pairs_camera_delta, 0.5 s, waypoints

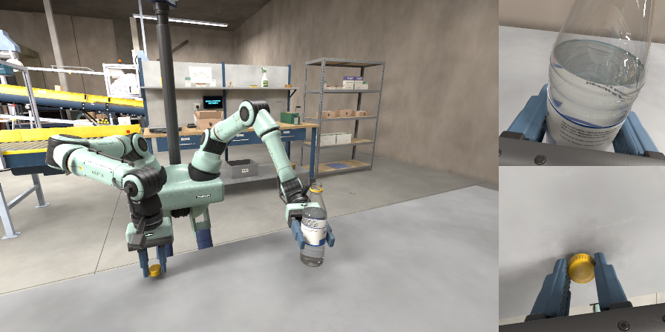R -236 254 599, 1 96 27, -94 10 -33, 30. L 165 185 595, 11 49 -87, -99 4 -10, 63. Camera 1228, -1 -96 -26

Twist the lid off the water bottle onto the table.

R: position x=+0 y=+15 z=+5 rotation rx=-0.4 ry=+0.5 rz=-0.2 grip=-30 | L: position x=+129 y=+0 z=-10 rotation rx=-0.1 ry=-11.5 rz=-3.1 grip=-5
